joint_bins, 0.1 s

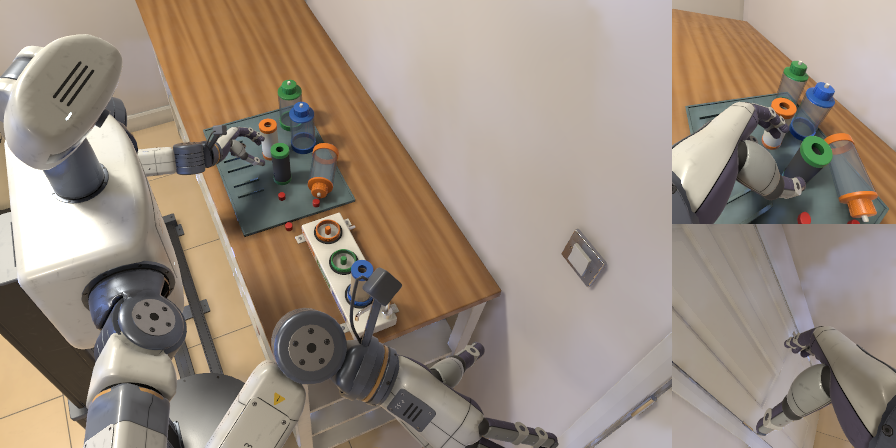R joints 57 109 -20 129 57 -81 131, 435 -505 666, 88 0 -48, 6 -99 12, 96, tips 15 -12 123, 21 106 124, 4 106 125, -13 107 122, -28 104 102. L joints -38 29 9 120 -23 -41 130, 403 429 128, 77 -18 -62, -23 -97 0, 64, tips 15 -7 124, 24 -86 125, 6 -86 126, -10 -40 65, -21 -39 60. Torso joints 898. Base. Camera 183 -637 1269, 23 54 -81, 93 -37 1

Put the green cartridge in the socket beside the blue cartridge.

128 128 127 128 128 129 128 255 128 128 128 128 128 128 128 128 128 128 128 128 128 128 128 128 128 128 128 128 128 128 171 128 128 128 128 128 128 128 128 128 128 128 128 128 128 128 128 128 128 128
